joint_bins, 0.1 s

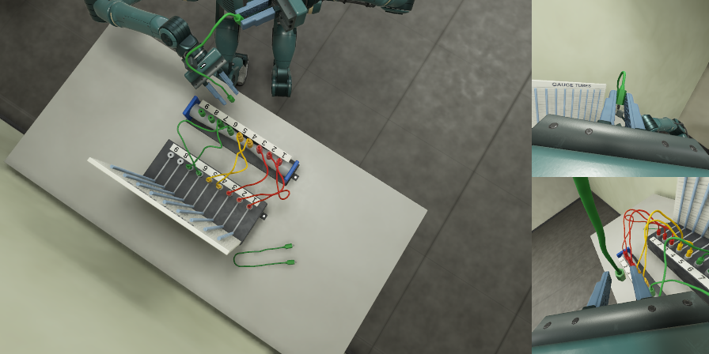R joints 118 36 -84 100 -82 51 33, 511 3 303, 53 67 -52, 70 -69 -18, 34. L joints 139 46 -86 96 -66 29 17, 436 55 556, 57 -81 8, -82 -58 0, 15. Torso joints 197. Base. Camera 845 150 1187, -13 -2 -99, -11 99 0

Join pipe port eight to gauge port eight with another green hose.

128 127 128 128 127 128 128 77 128 128 128 128 128 128 128 0 128 128 128 128
